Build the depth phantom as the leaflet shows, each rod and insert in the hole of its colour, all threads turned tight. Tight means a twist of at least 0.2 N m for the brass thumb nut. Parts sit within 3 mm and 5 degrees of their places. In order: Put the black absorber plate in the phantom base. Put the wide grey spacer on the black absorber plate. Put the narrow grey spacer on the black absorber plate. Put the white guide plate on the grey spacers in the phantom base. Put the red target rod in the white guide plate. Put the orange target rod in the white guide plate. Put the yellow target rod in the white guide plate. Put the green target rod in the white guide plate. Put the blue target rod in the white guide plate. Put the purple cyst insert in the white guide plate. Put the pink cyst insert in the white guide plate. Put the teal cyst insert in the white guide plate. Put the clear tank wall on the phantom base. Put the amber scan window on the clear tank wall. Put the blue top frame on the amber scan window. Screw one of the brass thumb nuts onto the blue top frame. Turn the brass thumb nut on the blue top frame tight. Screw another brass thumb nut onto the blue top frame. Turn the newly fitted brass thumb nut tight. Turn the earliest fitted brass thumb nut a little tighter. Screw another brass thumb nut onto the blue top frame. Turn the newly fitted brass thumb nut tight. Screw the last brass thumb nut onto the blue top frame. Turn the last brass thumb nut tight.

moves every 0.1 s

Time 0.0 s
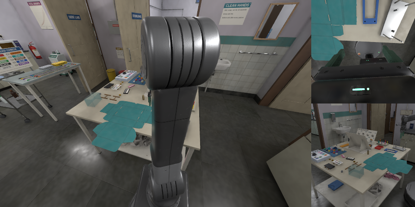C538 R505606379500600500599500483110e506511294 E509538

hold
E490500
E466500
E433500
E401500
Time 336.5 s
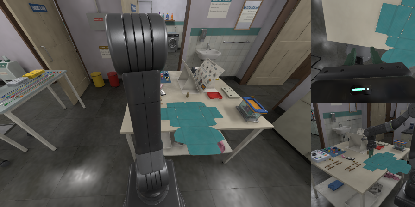C540 R488613388500600500596500529041e490512306 E496540

hold
hold
hold
R503503508500501500500
R506506519
R509512534500502500500
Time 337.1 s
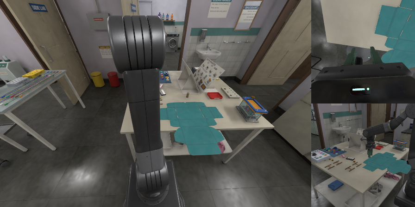C540 R490615392500600500596500528041e490513311 E496540

R512515545500504500500
R514518550500504500500
R515518551501504500500
R515517551501504500500
R515517551501504500500
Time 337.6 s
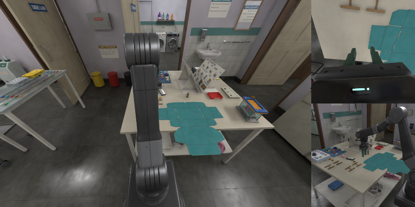C540 R497624418500600500598500522041e489522336 E496540

R514517551500504500500
R514517551500504500500
R515517550501504500500
R515518550501504499500
R514517551501504499500
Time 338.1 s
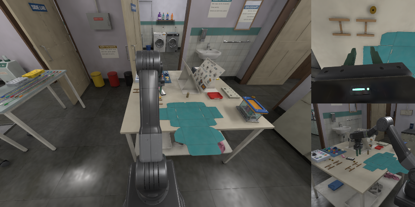C540 R505634446500600499599500514041e492540361 E496540

R514518551501504500500
R514521549501504500500
R512525544501503500500
R509532532501502500500
R505537518501502500500
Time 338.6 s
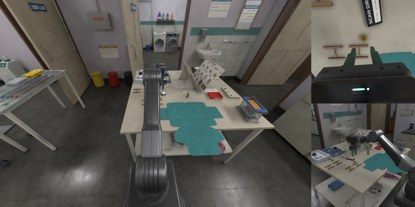C540 R512647469500600499600500508041e495567380 E496540

R501530507
R500519501
R500508499
hold
hold
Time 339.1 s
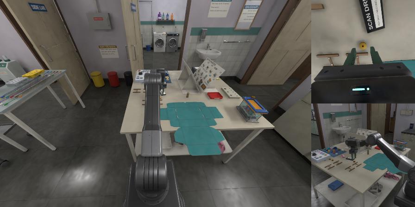C540 R512657471500600500600500507041e495573383 E496540

R499505498500507500500
R499513497500514500500
R499520497500515500500
R499521498500512500500
R499519499
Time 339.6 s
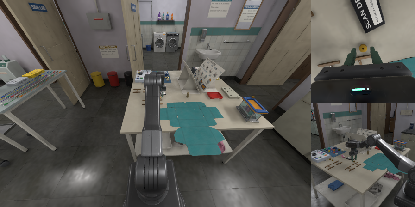C540 R512664471500600500599500488041e495575385 E496540

R500513499500502500500
R500506499
hold
hold
hold
R500499499500500500460
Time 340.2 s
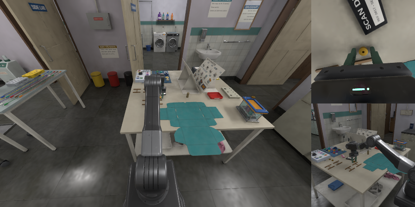C540 R512668471500600500599500486041e495577385 E496540

hold
hold
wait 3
R500498499
R500497499
R500492499
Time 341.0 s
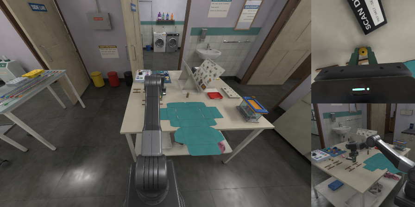C540 R512668471500600500599500486023e495577385 E496540

R499485499
R499473496501497500500
R497458491500491500500
R495453481500481500500
R491461469500468500500
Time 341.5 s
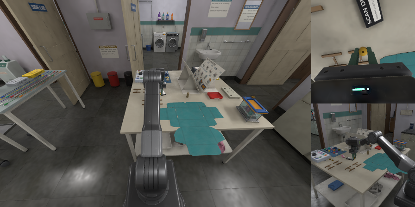C540 R511652467500600500600500500023e495565379 E496540

R490470460500459500500
R489476457499456500500
R489480457499455500500
R488482457500454499500
R488481457500454499500
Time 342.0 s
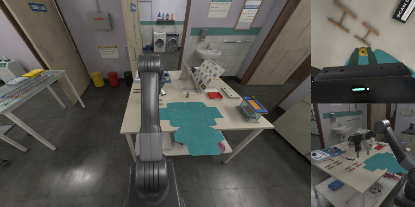C540 R505639446500600501569500572023e492541362 E496540

R489480457500455500500
R489481458499455500500
R489481457499454500500
R488481457500454500500
R489480457500455500500
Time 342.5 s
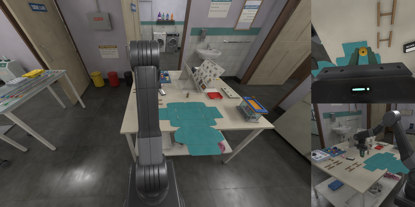C540 R499630423500600501491499600023e490526342 E496540

R489481458500455500500
R489481458499455500500
R489481457499455500500
R488481457500454500500
R489482459500456500500
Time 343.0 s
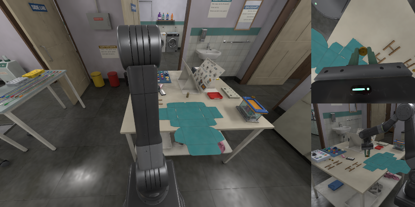C540 R493620401500600500420500560023e489515320 E496540

R490483463500460500500
R492486470499468500500
R495491479499478500500
R498495489500488500500
R499498496
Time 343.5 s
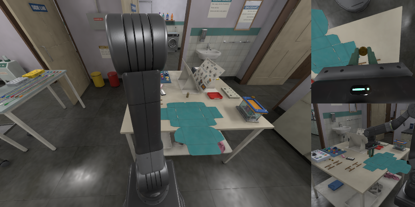C540 R489614388500600500401500513023e490511306 E496540

hold
hold
hold
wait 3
R500500500
hold
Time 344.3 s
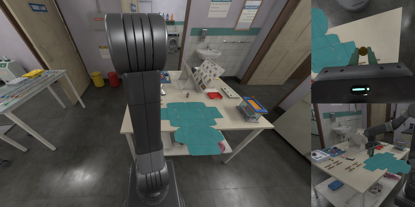C540 R489614388500600500401500513023e490511306 E496540

hold
hold
B499496500
B496484498
B493468496
B491455495
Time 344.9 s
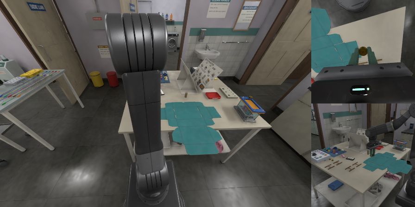C540 R489614388500600500401500513023e494511305 E496540

B489450495
B490454495
B492464496
B496479498
B498491499
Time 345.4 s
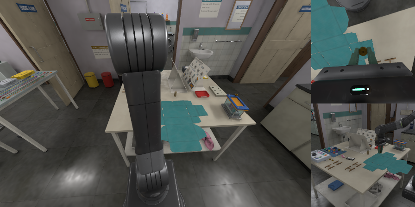C540 R488614388499600500401499513023e489511306 E496540

B500491500
B500481500
B500469500
B500459500
B500450500
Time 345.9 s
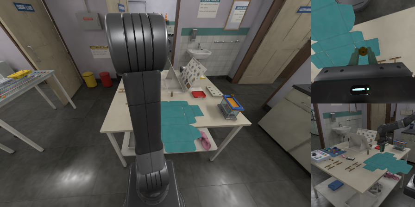C540 R489614388500600500401500513023e491511306 E496540

B500443500
B500438500
B500434500
B500432500
B500431500
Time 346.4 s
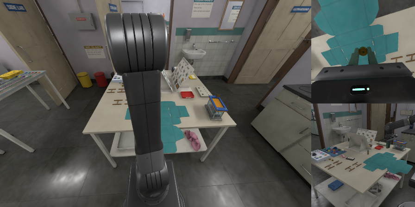C540 R489614388500600500401500513023e494511306 E496540

B500433500
B500436500
B500441500
B500447500
B500456500
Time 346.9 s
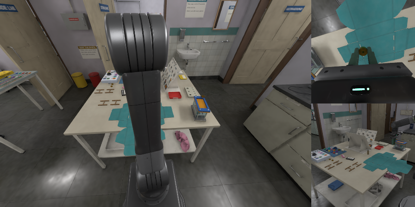C540 R489614388500600500401500513023e490511306 E496540

B500465500
B500475500
B500485500
hold
hold
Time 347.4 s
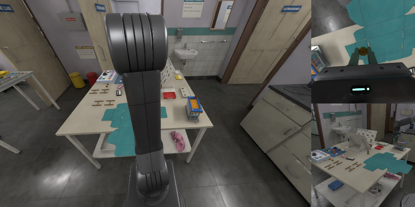C540 R488614388500600500401500513023e490511306 E496540

hold
hold
hold
R508501500500502500500
R518502501500504500500
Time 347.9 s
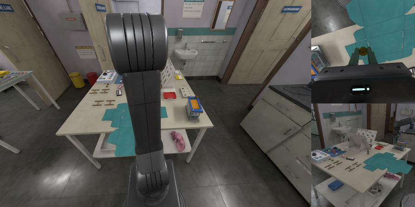C540 R490614388500600500401500514023e491511306 E496540

R533504501500506500500
R545506502500509500500
R551507503500511500500
R552507503500511499500
R553507503500510499500
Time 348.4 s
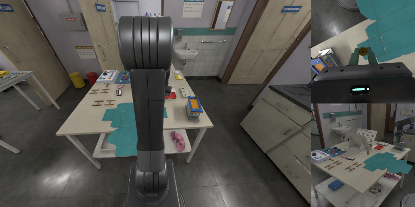C540 R512617389499600500404499530023e495512311 E496540

R553507502500510499500
R552508502500511499500
R552507503500511499500
R552507503500511499500
R552507503500511499500
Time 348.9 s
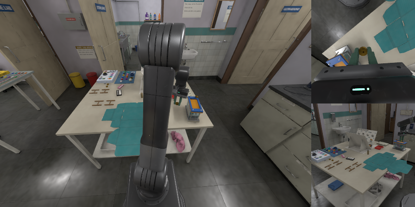C540 R540621391499600500412500548023e504515320 E496540

R552507503500511499500
R551507502500510500500
R546507502500509500500
R540506502500509499500
R528503501500506499500
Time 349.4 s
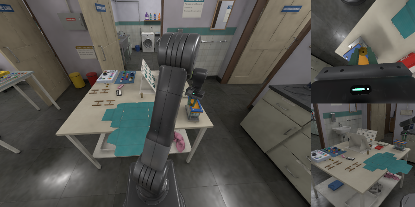C540 R564625392499600500421499562023e516521329 E496540

R517501500500504499500
R507500499
hold
hold
hold
hold
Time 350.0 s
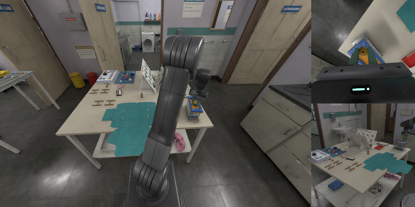C540 R571626392500600500425500566023e518522330 E496540

hold
R497499499
hold
hold
hold
R499506499
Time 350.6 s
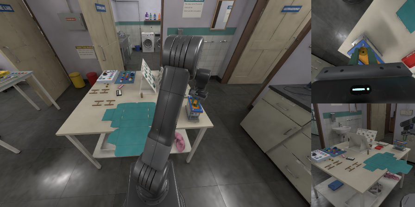C540 R570626392500600500425500566023e518522330 E496540

R499514499
R499518499
R499516499
R499511499501500500500
R499507498501504500500
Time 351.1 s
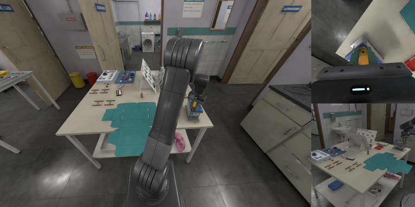C540 R570634392500600500425500566023e520524333 E496540

R499503498500523500500
R499501499500544500500
R499500499500554500500
R499500499500556500500
R499500499500557500500
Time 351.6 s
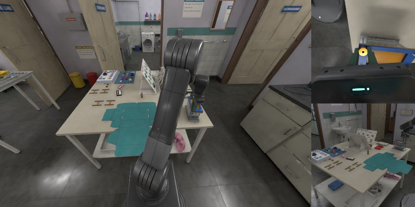C540 R570635392500600500500500600023e520524334 E496540

R499500499500557501500
R499500499500557501500
R499500499500556500500
R499500499500556500500
R499500499500557500500
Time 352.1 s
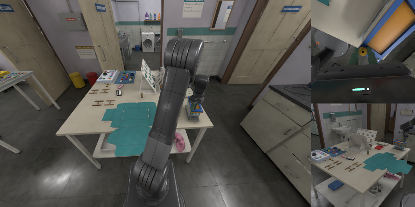C540 R570635392500600500586500550023e520524334 E496540

R499500499500557500500
R499499499500557501500
R499500499500557501500
R499500499500556500500
R499500499500556500500
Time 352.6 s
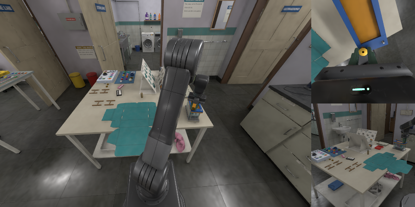C540 R570635392500600500587500451023e520524334 E496540

R499500499500557500500
R499500499500557501500
R499499499500557501500
R499499499500557500500
R499500499500556500500
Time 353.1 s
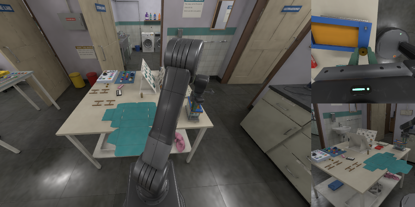C540 R570635392500600500510500401023e520524334 E496540

R499500499500556500500
R499500499500557500500
R499500499500557500500
R499499499500556500500
R499499499500556500500
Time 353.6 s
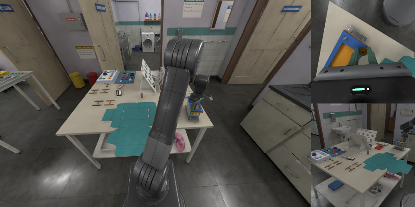C540 R570635392500600500414500449023e520524334 E496540

R499500499500557500500
R499500499500557500500
R499500499500553500500
R499500499500533500500
R499499499500512500500
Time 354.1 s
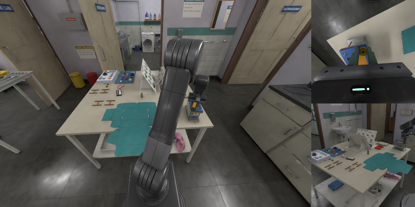C540 R570635392500600500404500528023e520524334 E496540

hold
hold
R499500499500500500510
hold
hold
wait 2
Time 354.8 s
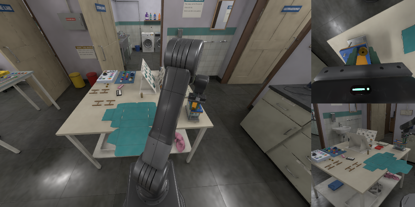C540 R570635392500600500404500529033e520524334 E496540

hold
R499498499500496500500
R499498499500476500500
R500498499501454500500
R500499499501442500500
R499499499500440500500
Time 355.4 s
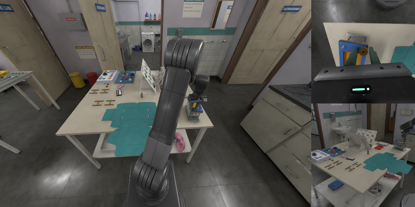C540 R570635392500600501404500473033e520524334 E496540

R499499499500440500500
R499499499500440500500
R499499499500440499500
R499500499500440499500
R499499499500440500500
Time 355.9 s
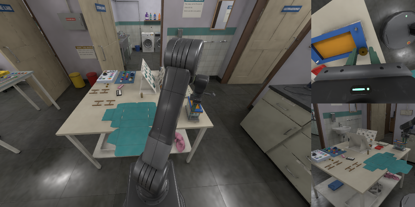C540 R570635392500600500482500402033e520524334 E496540

R499499499500440500500
R499499499500441500500
R499499499500441500500
R499499499500440500500
R499499499500440500500
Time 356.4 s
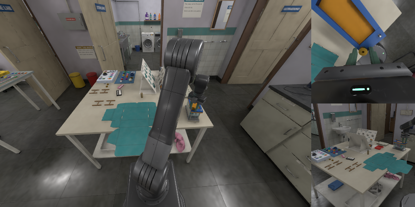C540 R570635392500600500579500439033e520524334 E496540

R499499499500440500500
R499500499500440500500
R499500499501440500500
R499499499501440500500
R500498499500440499500
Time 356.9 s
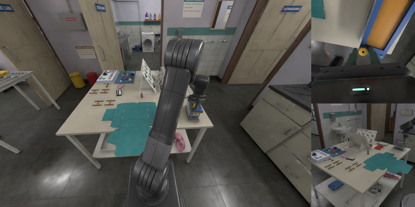C540 R570635392499600500590501544033e520524334 E496540

R500499499500440499500
R499500499500440500500
R499499499500440500500
R499499499501440500500
R499499499501440500500
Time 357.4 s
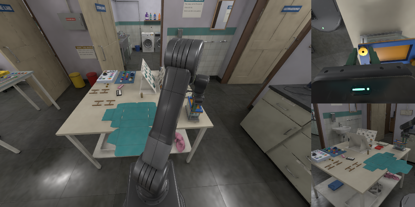C540 R570635392499600500500500600033e520524334 E496540

R499499499500441499500
R499499499500445499500
R499499499500465500500
R499499499500487500500
hold
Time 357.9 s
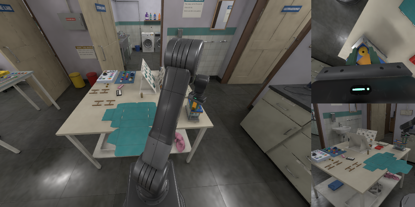C540 R570635392500600500432500573033e520524334 E496540

R499499499501500500500
hold
R499499499500500500500
R499499499500500500467
hold
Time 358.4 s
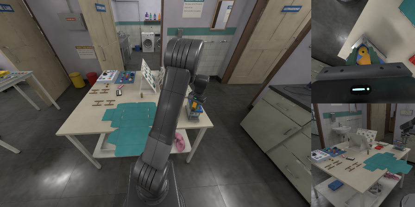C540 R570635392500600500432500573033e520524334 E496540

hold
hold
R499499499500504500500
R499500499500525500500
R499500499500547500500
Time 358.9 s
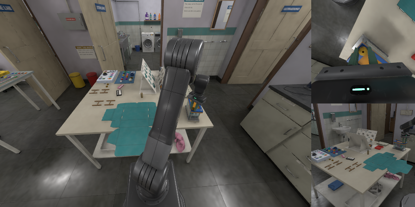C540 R570635392500600500443500582025e520524334 E496540

R499500499500557500500
R499500499500559500500
R499500499500560500500
R499500499500560501500
R499500499500560501500
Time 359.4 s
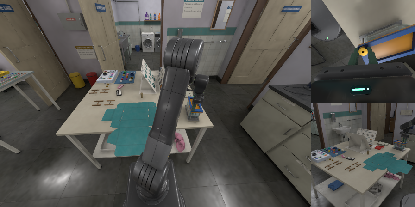C540 R570635392500600500536500593025e520524334 E496540

R499500499500560500500
R499500499499560500500
R499500499500560501500
R499500499500560500500
R499500499500561500500
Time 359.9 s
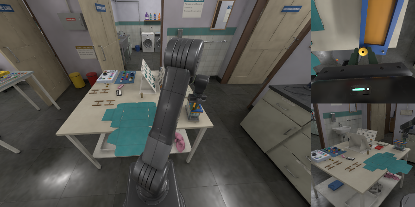C540 R570635392500600500600500509025e520524334 E496540

R499500499500560500500
R499500499500560500500
R499500499500560501500
R499500499500560501500
R499500499500560500500
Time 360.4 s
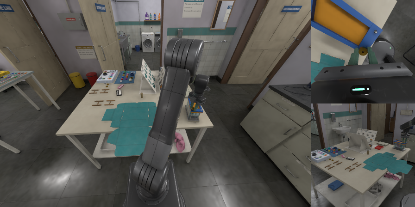C540 R570635392500600500552500415025e520524334 E496540

R499500499500560500500
R499500499500560500500
R499500499500560500500
R499500499500560500500
R499500499500560500500
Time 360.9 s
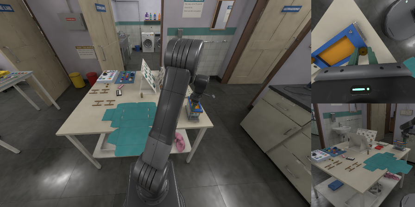C540 R570635392500600500438500421025e520524334 E496540

R499500499500560500500
R499500499500560500500
R499500499500560500500
R499500499500556500500
R499500499500536500500
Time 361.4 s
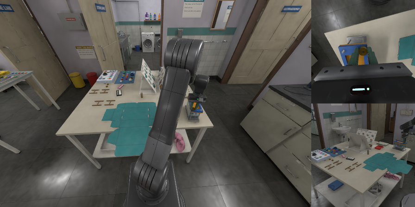C540 R570635392500600500402500518025e520524334 E496540

hold
R499500499500502500500
hold
R499500499500500500510
R499500499500500500509
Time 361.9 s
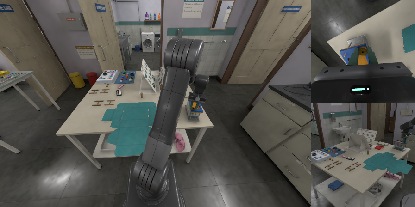C540 R570635392500600500405500531025e520524334 E496540

hold
hold
R499499499500499500500
hold
R499499499500495500500
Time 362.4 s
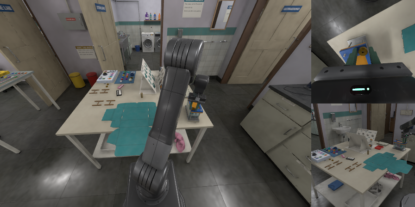C540 R570635392500600500404500529034e520524334 E496540

R499499499500475500500
R499499499500454500500
R499499499500443500500
R499499499500440500500
R500499499501440500500
